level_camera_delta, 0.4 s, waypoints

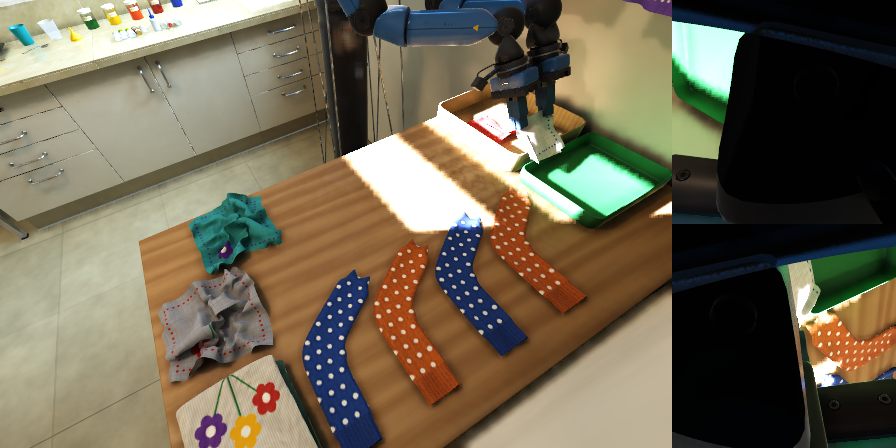R 420 489 694, 29 86 -41, 41 -50 -76, 2. L 501 488 740, 20 86 -47, -41 51 75, 2. Base. Camera 601, -7 77 63, 100 8 0

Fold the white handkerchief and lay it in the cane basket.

R484528530496500497498 L484528531496500498498 B500500500
